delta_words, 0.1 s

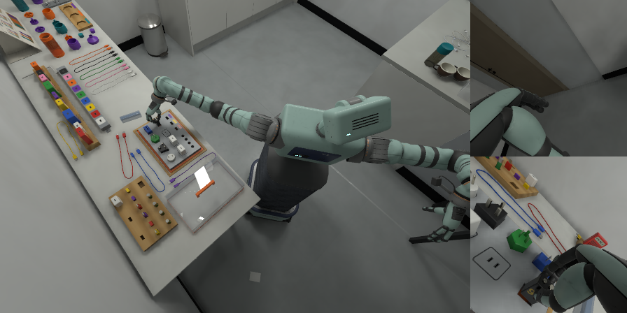R -358 952 666, 1 100 -4, -76 -2 -65, 12, tips 12 26 104, 18 50 105, 4 50 105. L 698 713 115, 0 100 0, 18 0 98, 81, tips 13 10 103, 18 -89 104, 3 -90 105. Base. Camera 1019, 5 90 44, 100 -6 0

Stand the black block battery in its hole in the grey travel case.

R down 4 away 1 tipaway 0 close 12t503525489i499486494m501488494 L right 0 B500500500
